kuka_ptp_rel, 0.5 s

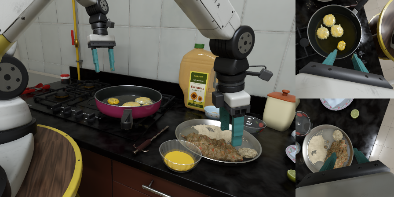R joints -20 38 -15 91 -1 40 25, 703 -79 962, 24 1 -97, -28 -96 -8, 66. L joints 45 6 4 110 7 65 -120, 407 397 1064, 7 -25 -97, -97 -25 0, 58. Camera 306 -454 1229, 32 89 -33, 94 -33 5

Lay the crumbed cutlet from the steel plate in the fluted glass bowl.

R: PTP_REL {A1 -11.29, A2 12.00, A3 -13.11, A4 -12.22, A5 -3.23, A6 1.95, A7 24.14}
L: GRIP(58.8)
